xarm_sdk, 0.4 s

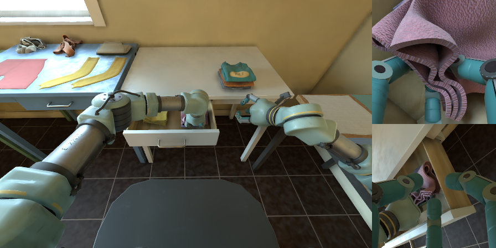R 534 -229 889, 78 24 -57, -55 -17 -82, 28, tips 0 -22 147, 19 11 147, -19 11 147. L 614 -44 720, 40 0 -92, 92 1 40, 12, tips 0 15 144, 11 -8 146, -10 -8 145. Base. Head 0 49. Camera 104 -2 1295, 66 0 -75, 0 -100 0
right.set_servo_cartesian([533.5, -228.8, 889.0, -125.1, 0.1, -73.1])
right.set_gripper_position(168)
right.move_thumb(0.0, -22.1, 146.5)
right.move_index(19.1, 11.3, 146.6)
right.move_middle(-18.9, 11.1, 146.8)
left.set_servo_cartesian([614.2, -43.8, 719.5, 156.4, 0.3, 90.2])
left.set_gripper_position(73)
left.move_thumb(0.0, 14.8, 144.5)
left.move_index(11.4, -8.4, 145.6)
left.move_middle(-10.4, -8.3, 145.1)
base.move(0.0, 0.0, 0.0)
head.move(0.1, 48.7)

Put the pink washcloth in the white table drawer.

right.set_servo_cartesian([533.5, -228.7, 889.0, -125.2, 0.1, -73.1])
right.set_gripper_position(167)
right.move_thumb(0.0, -22.0, 146.5)
right.move_index(19.8, 11.6, 146.8)
right.move_middle(-18.8, 11.2, 146.7)
left.set_servo_cartesian([608.1, -44.6, 717.2, 160.5, 0.2, 90.2])
left.set_gripper_position(0)
left.move_thumb(0.0, 3.8, 139.2)
left.move_index(-4.5, 2.2, 134.9)
left.move_middle(4.3, 2.5, 135.3)
base.move(-0.1, 0.0, 0.0)
head.move(-0.1, 48.7)
